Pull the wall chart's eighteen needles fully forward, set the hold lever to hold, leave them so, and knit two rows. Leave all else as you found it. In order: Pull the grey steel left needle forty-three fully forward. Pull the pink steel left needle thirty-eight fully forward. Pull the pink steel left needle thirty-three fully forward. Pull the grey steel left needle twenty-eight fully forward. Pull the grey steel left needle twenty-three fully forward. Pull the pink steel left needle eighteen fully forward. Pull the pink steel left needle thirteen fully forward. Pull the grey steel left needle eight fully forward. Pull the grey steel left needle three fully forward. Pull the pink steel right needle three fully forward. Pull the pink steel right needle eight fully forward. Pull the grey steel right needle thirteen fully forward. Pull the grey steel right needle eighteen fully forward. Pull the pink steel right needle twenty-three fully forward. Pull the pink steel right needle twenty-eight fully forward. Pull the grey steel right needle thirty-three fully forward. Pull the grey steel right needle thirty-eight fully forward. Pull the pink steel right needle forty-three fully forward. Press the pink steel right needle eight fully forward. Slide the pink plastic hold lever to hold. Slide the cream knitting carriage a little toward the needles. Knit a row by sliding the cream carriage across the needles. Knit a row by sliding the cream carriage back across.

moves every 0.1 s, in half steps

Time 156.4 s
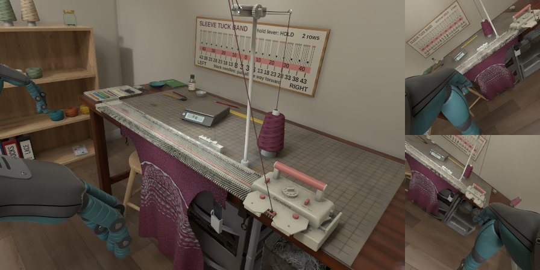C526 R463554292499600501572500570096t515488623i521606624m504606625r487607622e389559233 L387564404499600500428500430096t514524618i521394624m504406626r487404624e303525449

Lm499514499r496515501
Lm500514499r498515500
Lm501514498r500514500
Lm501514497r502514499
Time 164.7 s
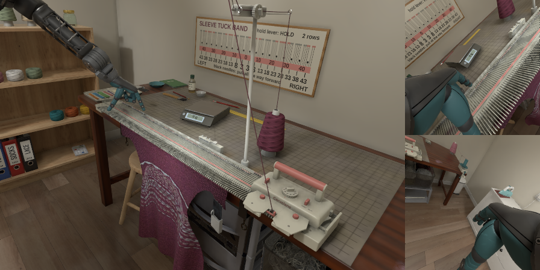C526 R426554223500600501600500494096t515488623i521606624m504606625r487607622e332559238 L426598510500600500408500460089t513531614i521394624m505460564r490462559e333493501

L499508506
L499508506
L497510507
L497510507
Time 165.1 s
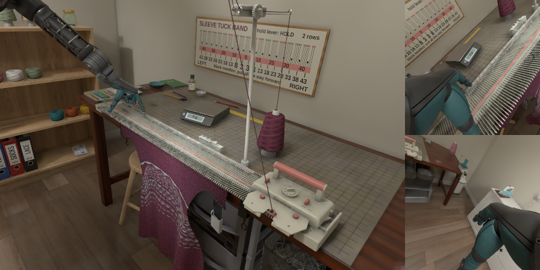C526 R426554223500600501600500494096t515488623i521606624m504606625r487607622e332559238 L426600512500600500408500460089t513531614i521394624m505460564r490462559e333494501

L499508506
L501508508
L499508508
L499510506
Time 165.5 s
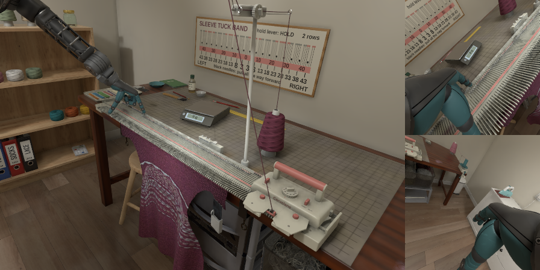C526 R426554223500600501600500494096t515488623i521606624m504606625r487607622e332559238 L426602513500600500408500460089t513531614i521394624m505460564r490462559e334495502

L499510506
L499508506
L499508504
L500508502
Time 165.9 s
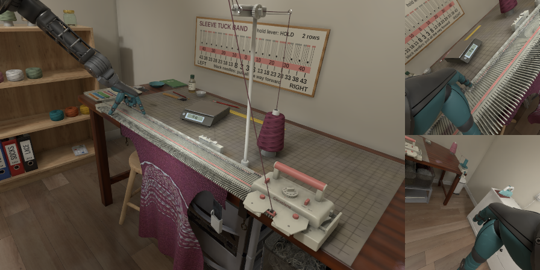C526 R426554223500600501600500494096t515488623i521606624m504606625r487607622e332559238 L425604515500600500409500460089t513531614i521394624m505460564r490462559e335496502

L500508500
L500506500
L500506500
L500500500
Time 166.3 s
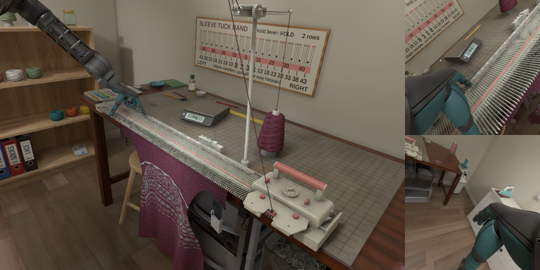C526 R426554223500600501600500494096t515488623i521606624m504606625r487607622e332559238 L426605515500600500408500460089t513531614i521394624m505460564r490462559e335497502

hold
hold
hold
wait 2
L500494498
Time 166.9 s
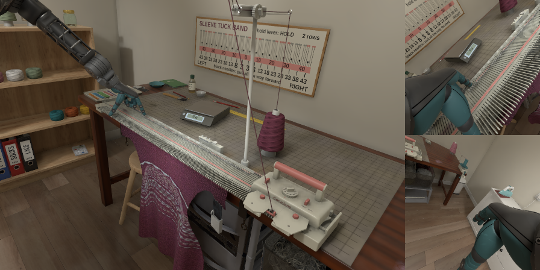C526 R426554223500600501600500494096t515488623i521606624m504606625r487607622e332559238 L426605515500600500408500460089t513531614i521394624m505460564r490462559e335497502

L498490498
L495492495
L493496493
L497500496
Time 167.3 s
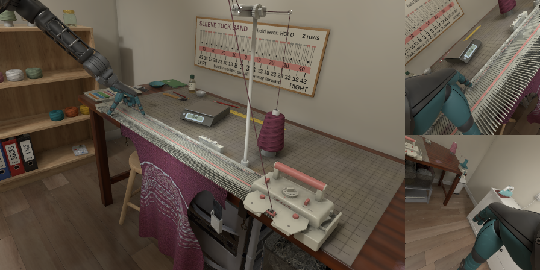C526 R426554223500600501600500494096t515488623i521606624m504606625r487607622e332559238 L425603514500600500408500460089t513531614i521394624m505460564r490462559e334496502

L503504504
L505508503
L500512500
L491510493
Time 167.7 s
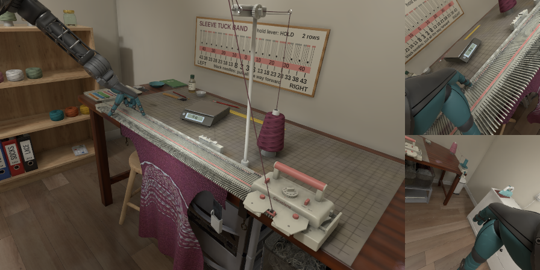C526 R426554223500600501600500494096t515488623i521606624m504606625r487607622e332559238 L425605514500600500408500460089t513531614i521393624m505460564r490462559e335497502

L483504484
L469502471
L461502460
L466502465
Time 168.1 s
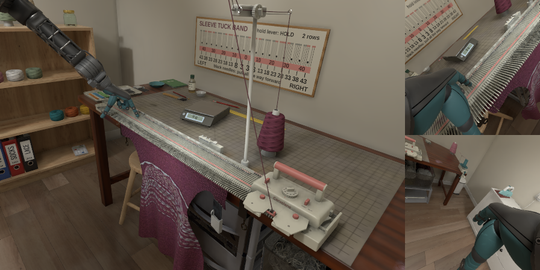C526 R426554223500600501600500494096t515488623i521606624m504606625r487607622e332559238 L419605508501600500409501460090t513531614i521393624m505460564r490462559e329497500

L478500475
L495490481
L512482484
L543484493
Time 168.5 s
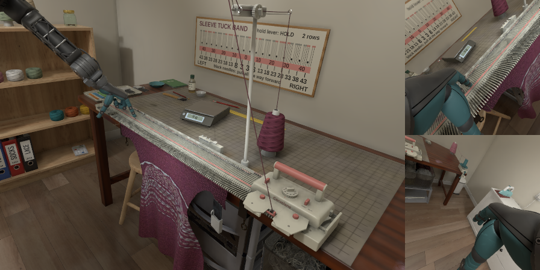C526 R426554223500600501600500494096t515488623i521606624m504606625r487607622e332559238 L419603504500600500409500460089t513531614i521394624m505460564r490462559e326496499

L568494505
L566502520
L545508529
L522514521
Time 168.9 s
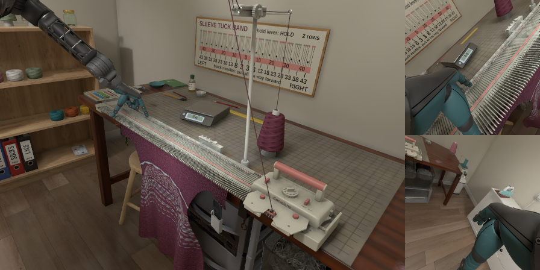C526 R426554223500600501600500494096t515488623i521606624m504606625r487607622e332559238 L431603508500600500408500460089t513531614i521394624m505460564r490462559e337499503

L505516507
L493510493
L481504483
L469502471
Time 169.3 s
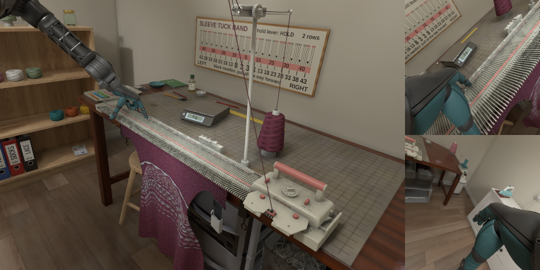C526 R426554223500600501600500494096t515488623i521606624m504606625r487607622e332559238 L429605506501600500408501460089t513531614i521393624m505460564r490462559e336500503

L459502460
L464502465
L478500475
L495490481
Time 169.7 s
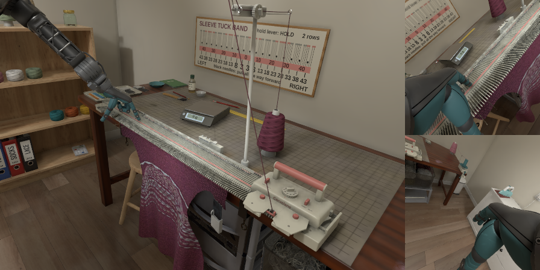C526 R426554223500600501600500494096t515488623i521606624m504606625r487607622e332559238 L422605500500600500409500460089t513531614i521393624m505460564r490462559e330499501

L512482484
L543484493
L568494505
L566502518
